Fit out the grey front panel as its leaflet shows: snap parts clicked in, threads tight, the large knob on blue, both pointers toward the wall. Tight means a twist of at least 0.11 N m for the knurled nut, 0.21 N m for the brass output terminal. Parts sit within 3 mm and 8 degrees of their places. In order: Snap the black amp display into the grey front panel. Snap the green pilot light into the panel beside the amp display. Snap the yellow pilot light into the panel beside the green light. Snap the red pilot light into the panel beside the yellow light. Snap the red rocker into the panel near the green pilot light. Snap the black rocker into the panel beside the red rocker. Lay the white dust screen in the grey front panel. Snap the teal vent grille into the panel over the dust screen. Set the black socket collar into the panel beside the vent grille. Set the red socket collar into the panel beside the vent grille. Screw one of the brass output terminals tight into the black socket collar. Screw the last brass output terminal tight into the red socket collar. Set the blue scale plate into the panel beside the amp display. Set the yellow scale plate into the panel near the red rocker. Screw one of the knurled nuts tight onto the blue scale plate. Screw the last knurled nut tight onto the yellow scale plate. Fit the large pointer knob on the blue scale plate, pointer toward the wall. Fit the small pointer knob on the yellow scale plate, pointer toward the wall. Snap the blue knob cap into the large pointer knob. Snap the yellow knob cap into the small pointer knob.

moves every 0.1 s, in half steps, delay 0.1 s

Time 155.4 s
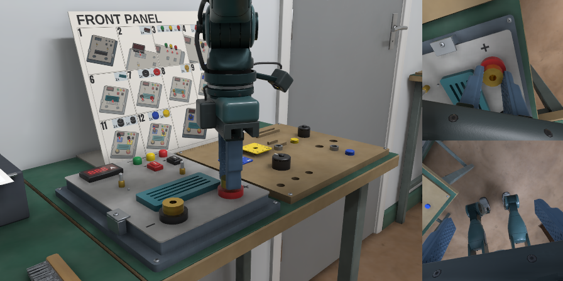C517 R628502460500600500599500514110e701456447 L502559385500600499502499400025e504458326

L500500500500610500500
L500500500500610500500
L500500500500608500500
L500500500500608500500e502500496
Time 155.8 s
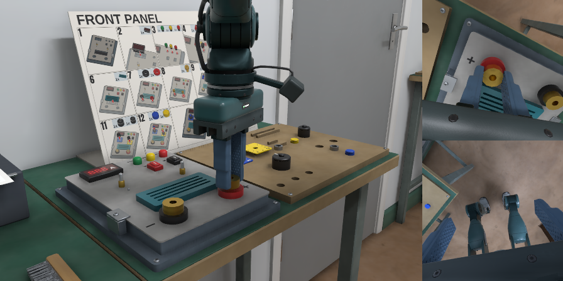C517 R628502460500600500599500514110e701456447 L502559385500600499428500431025e504458326

L500500500500610500500
L500500498500610500500
L500500498500608500500
L500500498500610500500
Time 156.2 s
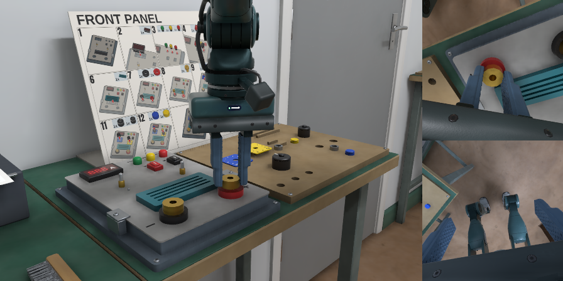C517 R628502460500600500599500514110e701456446 L502559385500600499400500507025e504458326

L500500498500608500500e500502498
L500500498500608500500
L498500500500608500500
L498500500500610500500
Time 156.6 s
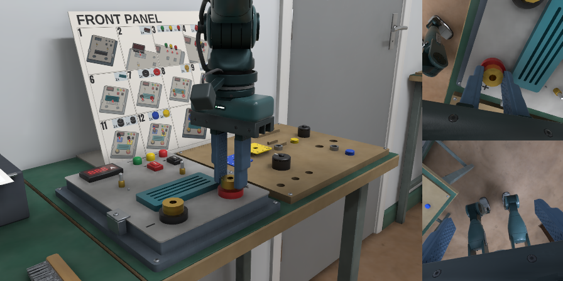C517 R628502460500600500599500514110e701456447 L502559385500600499438501578025e504457326

L498500500500610500500e500502498
L498500500500608500500
L498500500500608500500
L498500500500610500500
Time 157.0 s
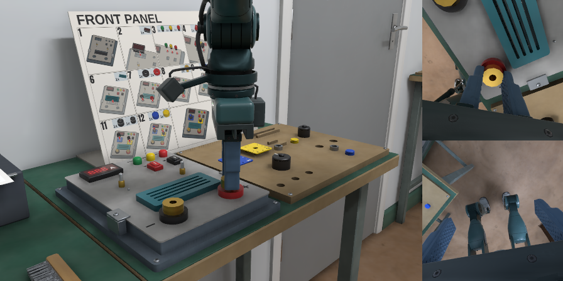C517 R628502460500600500599500514110e701456447 L502559385500600500516500599025e504457326

L498500500500610500500
L498500500500608500500e500504498
L498500500500606500500
L498500500500590500500
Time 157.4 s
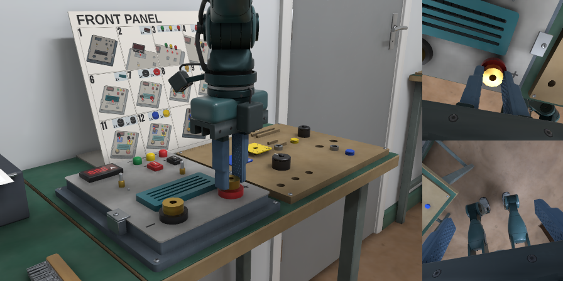C517 R628502460500600500599500514110e701456447 L502559385501600500583500555025e504457326

L498500500500570500500
L498500500500540500500
L498500500500514500500
hold
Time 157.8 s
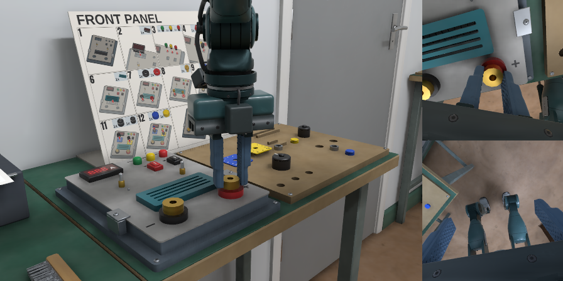C517 R628502460500600500599500514110e701456447 L502559385501600499597500525025e504457327

hold
L498500500500500500510
L498500500500500500509
hold
hold
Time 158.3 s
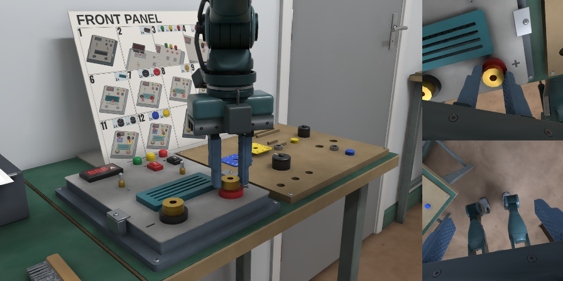C517 R628502460500600500599500514110e701456447 L502559385501600499597500524034e504457327

L502500500500484500500
L502500500500456500500
L500500500500428500500
L500500500500408500500e500508498
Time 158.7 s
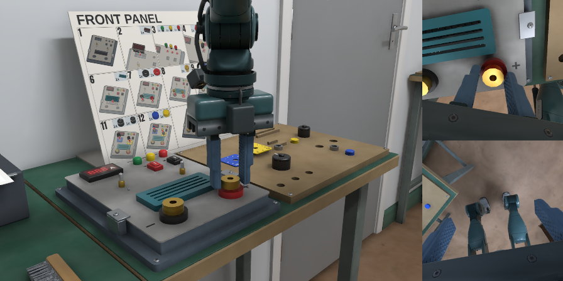C517 R628502460500600500599500514110e701456447 L502559385501600500589500546034e504456327

L500500500500396500500
L500500500500390500500
L500500500500392500500
L500500500500392500500e500504498
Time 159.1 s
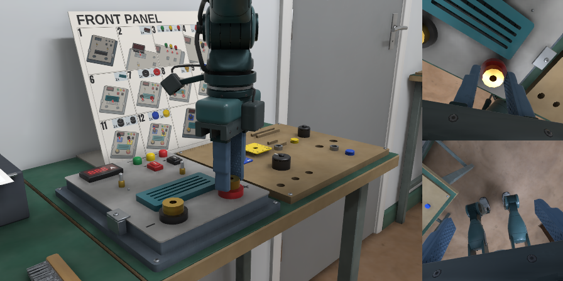C517 R628502460500600500599500514110e701456447 L502559385500600500530500595034e504457326

L500500500500390500500
L500500500500390500500
L500500502500392500500
L500500500500392498500e500506498
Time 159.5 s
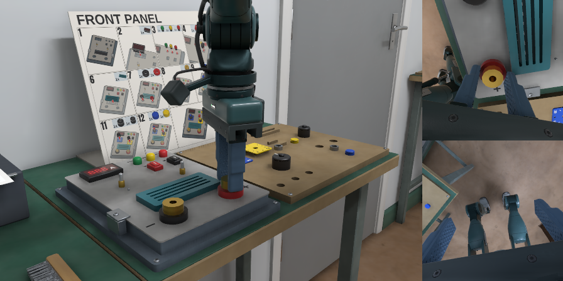C517 R628502460500600500599500514110e701456447 L502559385500600500450500586034e504457326

L500500500500392498500
L500500500500390500500
L500500500500392500500
L500500500500392500500e500506498
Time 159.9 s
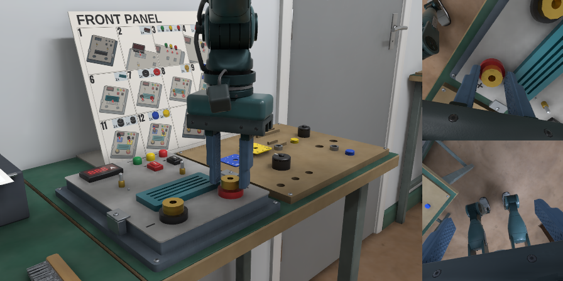C517 R628502460500600500599500514110e701456447 L502559385500600500402500522034e504457326

L500500500500390500500
L500500500500390500500
L502500500500390500500
L500500500500392500500e500506498
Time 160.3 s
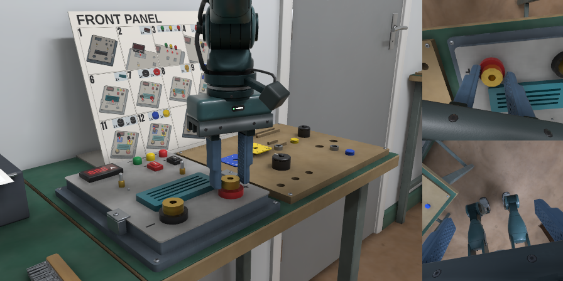C517 R628502460500600500599500514110e701456447 L502559385500600499418500442034e504458326

L500500500500392500500
L500500500500390500500
L500500500500390498500
L500500500500392498500e500504498
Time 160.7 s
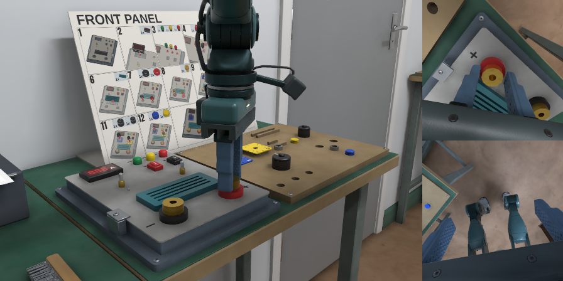C517 R628502460500600500599500514110e701456447 L502559385500600499487499401034e504458325

L500500500500392500500
L500502500500392500500
L500500500500400500500e500504498
L500500500500416500500
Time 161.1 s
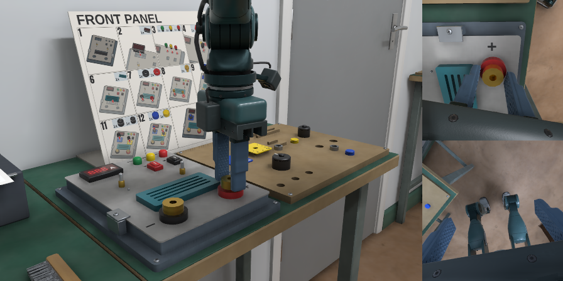C517 R628502460500600500599500514110e701456447 L502559385501600499564499423034e504459325

L500500500500444500500
L500500500500476500500
hold
hold
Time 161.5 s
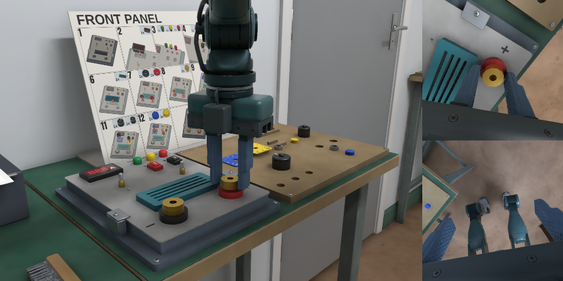C517 R628502460500600500599500514110e701456447 L502559385501600499586499449034e504459325

L500500500500500500466
hold
hold
hold
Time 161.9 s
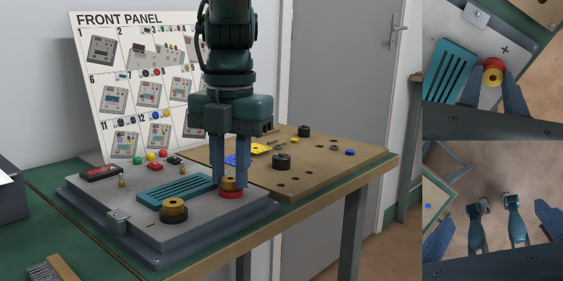C517 R628502460500600500599500514110e701456447 L502559385501600499586499449026e504459325

hold
hold
L500500500500530500500
L500500500500562500500
L500500500500586500500
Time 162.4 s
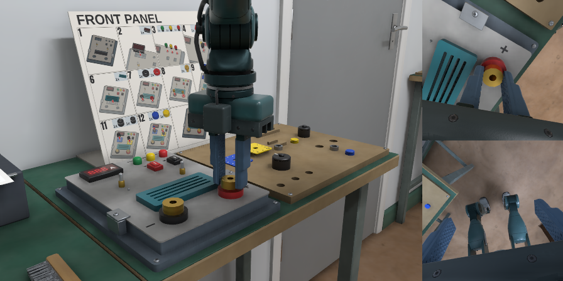C517 R628502460500600500599500514110e701456447 L502559385501600499577499436025e504459325

L500500500500600500500e500502498
L500500500500606500500
L500500500500608500500
L500500500500610500500
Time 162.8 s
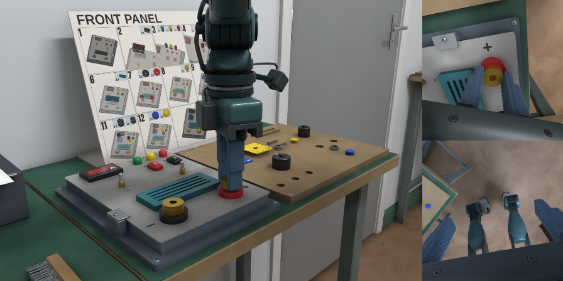C517 R628502460500600500599500514110e701456447 L502559385501600499512499401025e504459325

L500500500500610500500
L500500500502608500500e502502498
L500500500502608500500
L500500500500610500500
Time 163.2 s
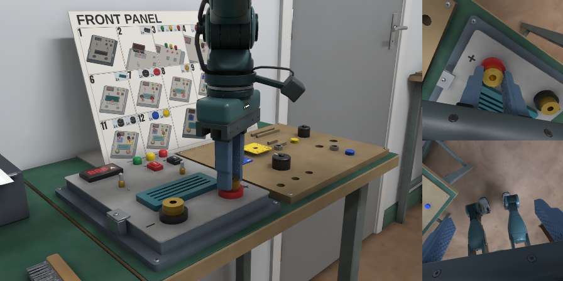C517 R628503460500600500599500514110e701456447 L502559385500600499435499424025e504458326

L500500500500610500500
L500500500500608500500e500502500
L500500498500608500500
L500500498500610500500
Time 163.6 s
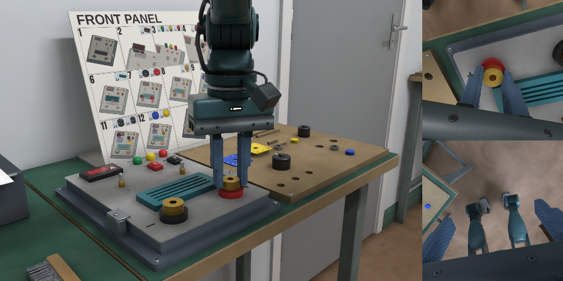C517 R628502460500600500599500514110e701456447 L502559385500600499400500496025e504458326

L500500498500610500500
L500500500500608500500e500502498
L498500500500608500500
L498500500500610500500
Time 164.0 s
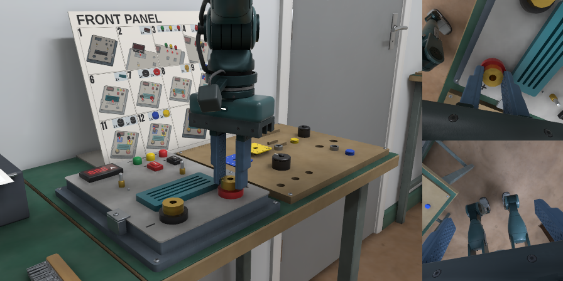C517 R628502460500600500599500514110e701456447 L502559385500600499430501572025e504458326

L498500500500610500500
L498500500500608500500
L498500500500608500500e500502498
L498500500500608500500
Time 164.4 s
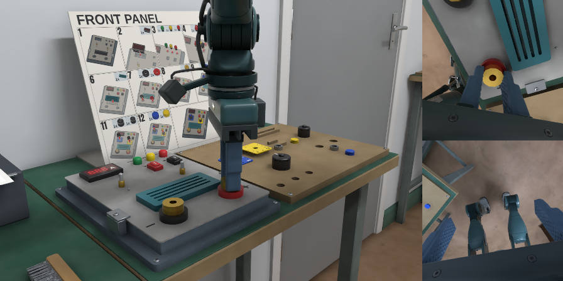C517 R628502460500600500599500514110e701456447 L502559385500600499506501600025e504457326

L498500500500608500500
L498500500500610500500
L498500500500606500500e500502500
L498500500500592500500
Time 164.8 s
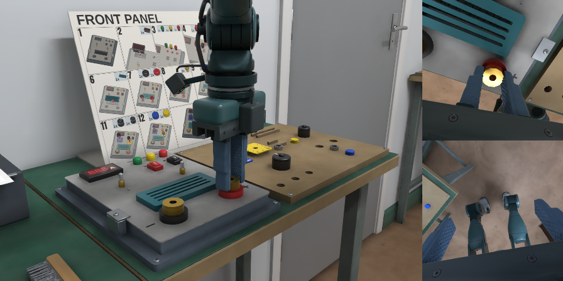C517 R628502460500600500599500514110e701456447 L502559385500600500578500563025e504457327

L498500500500572500500
L498500500500540500500
hold
hold
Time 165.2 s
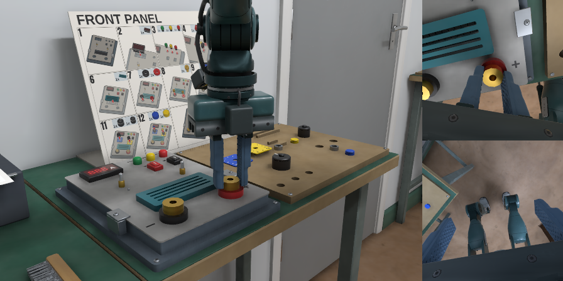C517 R628502460500600500599500514110e701456447 L502559385500600499597500524025e504457327

L498500500500500500510
L498500500500500500509
hold
hold
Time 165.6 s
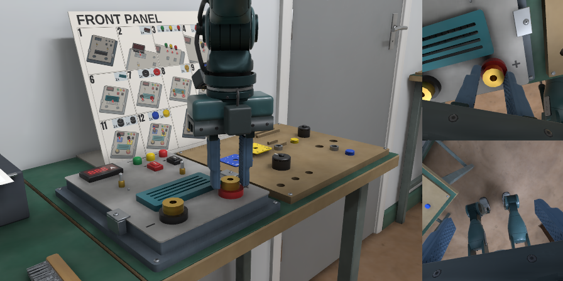C517 R628502460500600500599500514110e701456447 L502559385500600500597500524034e504457327

L502500500500494500500
L502500500500470500500
L500500500500442500500
L500500500500418500500e500506498
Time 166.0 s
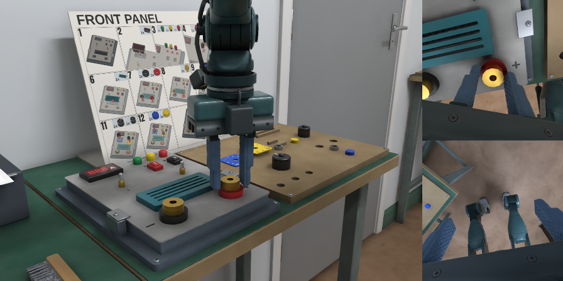C517 R628502460500600500599500514110e701456447 L502559385500600500592500539034e504457327

L500500500500400500500
L500500500500392500500
L500500500500392500500
L500500500500392500500e500506498
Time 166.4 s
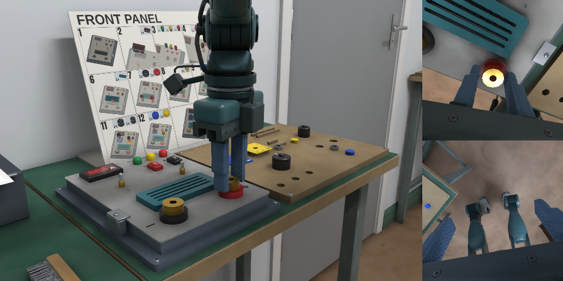C517 R628502460500600500599500514110e701456447 L502559385500600500540500592034e504457327

L500500500500392500500
L500500500500390500500
L500500500500392500500
L500500500500392500500
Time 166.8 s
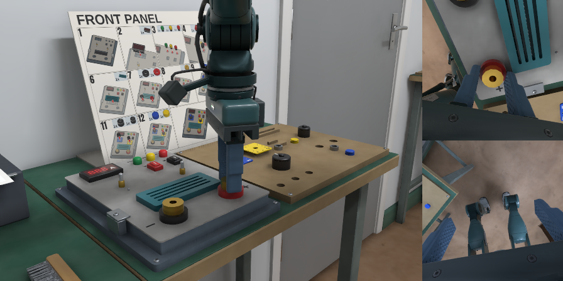C517 R628502460500600500599500514110e701456447 L502559385500600499459500591034e504457326

L500500500500392500500e500506496
L500500500500390500500
L500500502500392498500
L500500502500392498500
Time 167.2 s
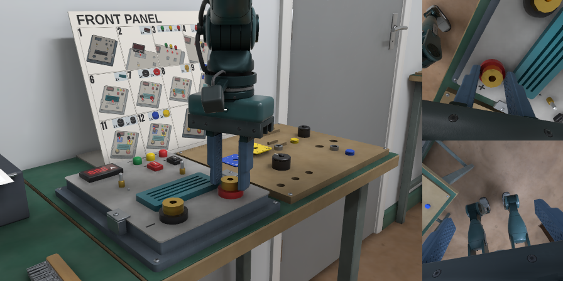C517 R628502460500600500599500514110e701456447 L502559385500600499405500532034e504458326

L500500500500392500500e500504498
L500500500500390500500
L502500500500390500500
L500500500500392500500
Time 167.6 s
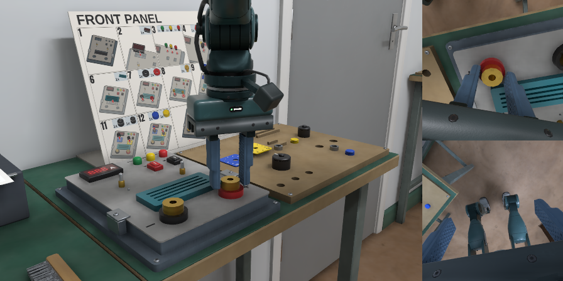C517 R628502460500600500599500514110e701456447 L502559385501600499413500451034e504458326

L500500500500392500500e500506498
L500500500500390500500
L500500500500392500500
L500500500500392500500
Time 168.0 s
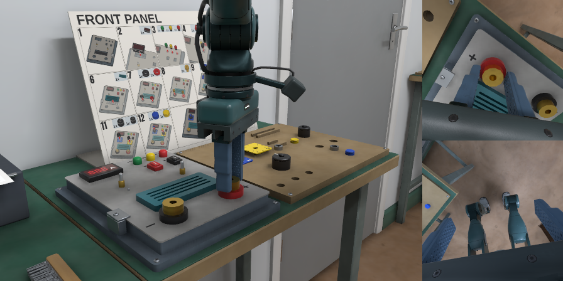C517 R628502460500600500599500514110e701456447 L502559385500600499477500403034e504459326

L500500500500390500500e500506498
L500500498500390500500
L500500500500394500500
L500500500500408500500
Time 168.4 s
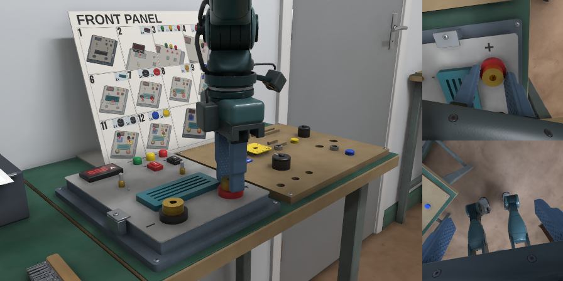C517 R628502460500600500599500514110e701456447 L502559385500600499556499417034e504459325

L500500500500428500500
L500500500500460500500e500506498
hold
hold
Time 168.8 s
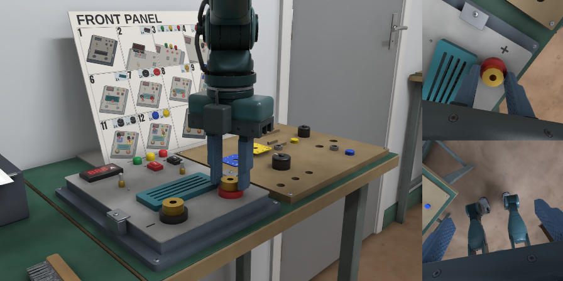C517 R628502460500600500599500514110e701456447 L502559385500600499586499449034e504460325

L500500500500500500466
hold
hold
hold
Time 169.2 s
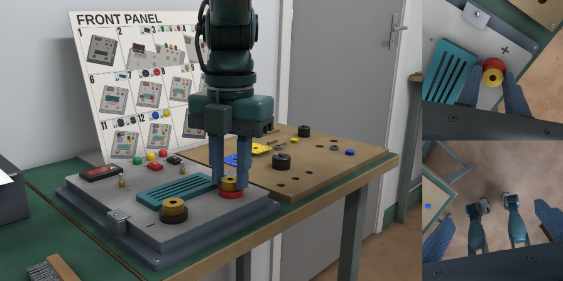C517 R628502460500600500599500514110e701456447 L502559385501600499586499449026e504459325

hold
hold
L500500500500546500500
L500500500500592500500
L500500500500606500500
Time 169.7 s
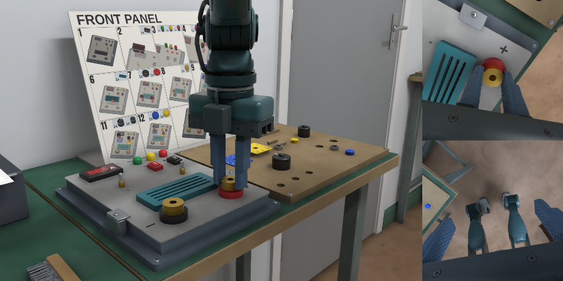C517 R628502460500600500599500514110e701456447 L502559385500600499571499430025e504459325

L500500500500608500500e500502498
L500500500500608500500
L500500500500608500500
L500500500500610500500
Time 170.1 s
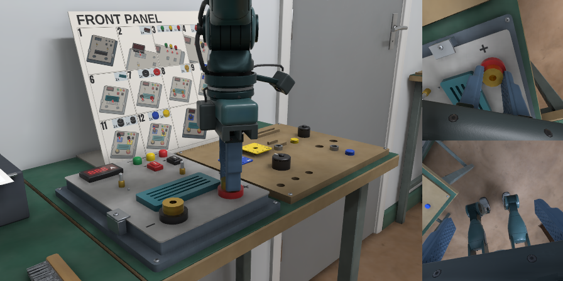C517 R628502460500600500599500514110e701456447 L502559385500600499498499400025e504459326

L500500500500610500500e500500502
L500500500500608500500
L500500500500608500500
L500500500500610500500e500500500
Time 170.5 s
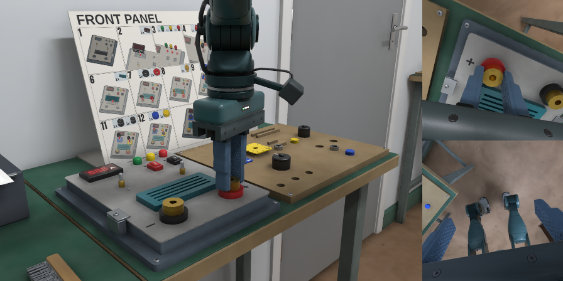C517 R628502460500600500599500514110e701456447 L502559385500600499425500434025e504458326

L500500500500610500500
L500500500500608500500
L500500500500608500500
L500500500500610500500e502502496
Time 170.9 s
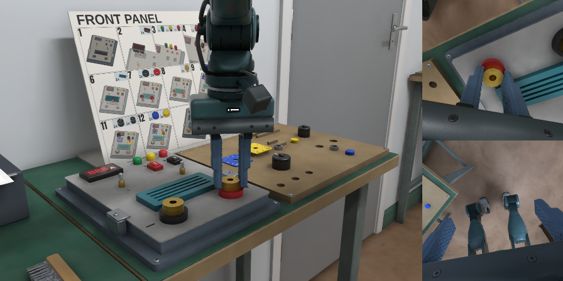C517 R628502460500600500599500514110e701456447 L502560385500600499401500512025e504458326

L500500500500610500500
L498500500500608500500
L498500500500608500500
L498500500500608500500
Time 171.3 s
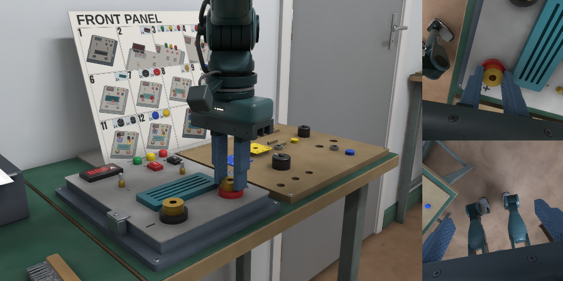C517 R628502460500600500599500514110e701456446 L502560385500600500442500581025e504458326

L498500500500610500500e500502500
L498500500500610500500
L498500500500608500500
L498500500500608500500
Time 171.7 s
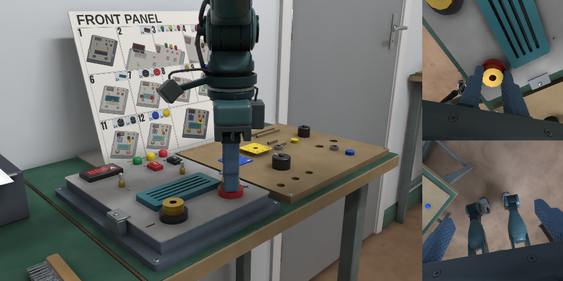C517 R628502460500600500599500514110e701456447 L502560385500600500521500598025e504457327

L498500500500600500500
L498500500500562500500
hold
hold
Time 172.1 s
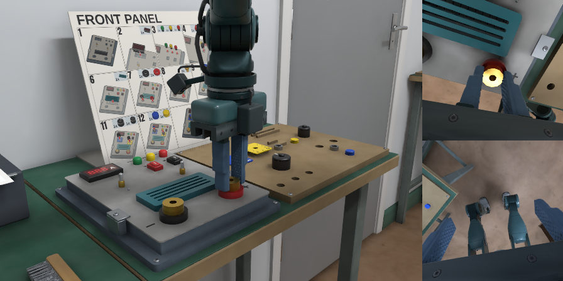C517 R628502460500600500599500514110e701456447 L502560385501600499570500571026e504457327

hold
L500500500500502500510
L500500500500502500509
hold
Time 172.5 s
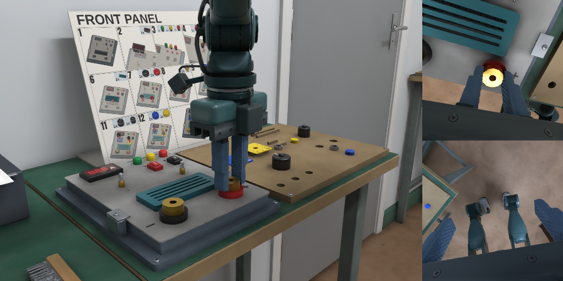C517 R628502460500600500599500514110e701456447 L502560385501600499571500571034e504457327

hold
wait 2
L500486502e505498488
L500472504500496500528e509498485
L501472514500486500500
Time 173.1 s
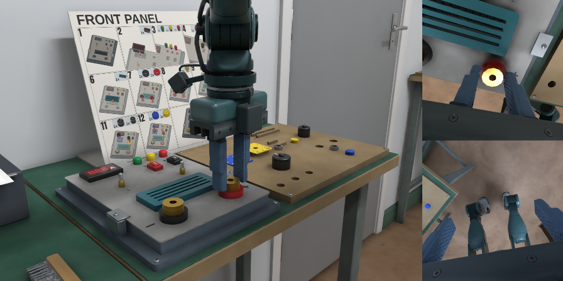C517 R628502460500600500599500514110e701456447 L502557386501600499571500571034e505456325

L504482526500476500500
L505490534500470500500
L505494536500466500500
L503498536500464500500
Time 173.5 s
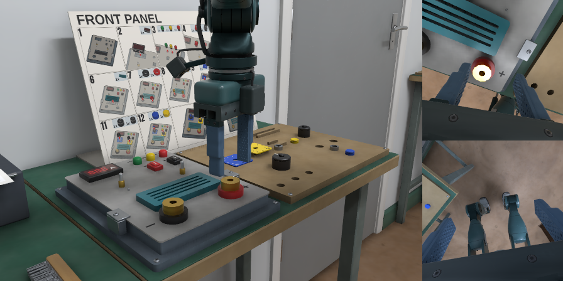C517 R628502460500600500599500514110e701456447 L503554391500600500556500583062e502459328

L503500538500464500500
L503500540500464500500
L503502538500466500500
L503504538500466500500
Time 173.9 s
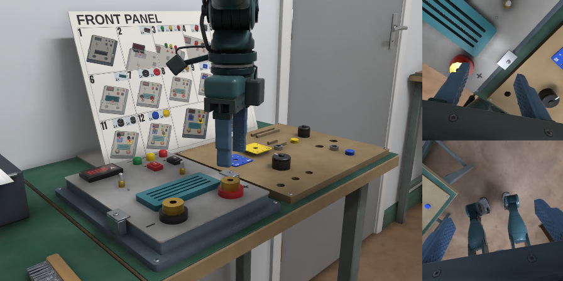C517 R628502460500600500599500514110e701456447 L504554400500600500531500595062e498464334

L505504538500464500500
L505504538500464500500
L505506538500464500500
L503506538500466500500
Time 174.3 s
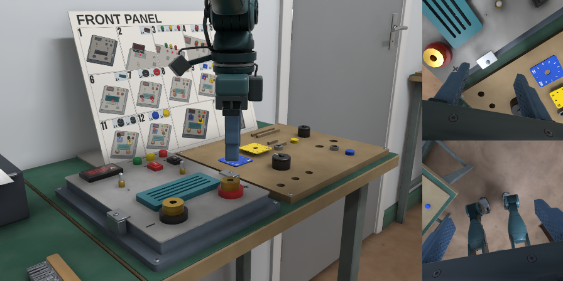C517 R628502460500600500599500514110e701456447 L505555408500600499504501600062e494471340

L503506538500466500500
L503508538500464500500
L505510538500464500500
L505510538500464500500
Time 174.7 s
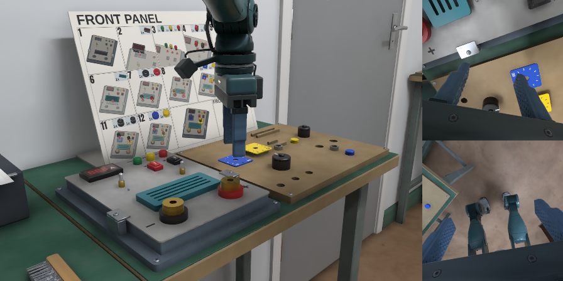C517 R628502460500600500599500514110e701456447 L505556417501600499477501597062e492479347

L503510538500466502500
L503512538500466500500
L503514538500464500500
L503516536500466500500
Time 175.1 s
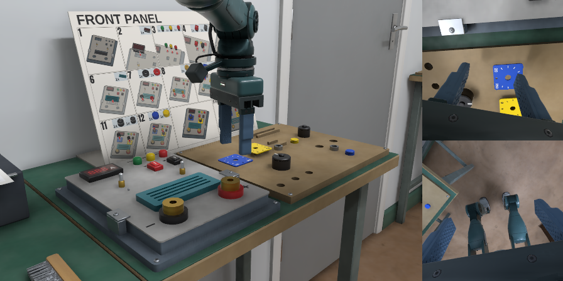C517 R628502460500600500599500514110e701456447 L506559425501600499452501587062e491487355

L503518534500470500500
L502520526500478502500
L503520516500486502500
L502514506500492500500
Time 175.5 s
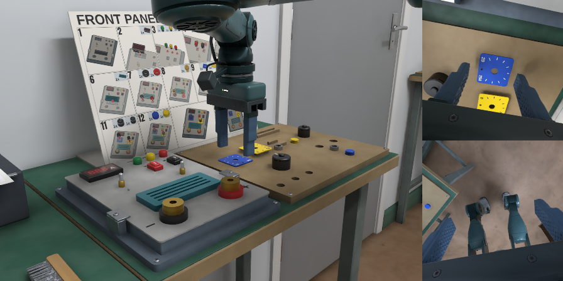C517 R628502460500600500599500514110e701456447 L507563431500600499435501576062e491493360

hold
hold
hold
L498512500
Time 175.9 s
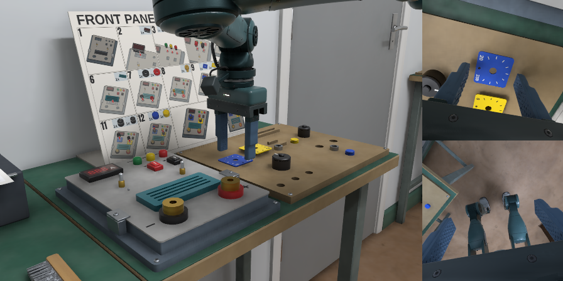C517 R628502460500600500599500514110e701456447 L507564432500600499433501574062e491493361

L498524500
L500520500
hold
L500502500502500500500
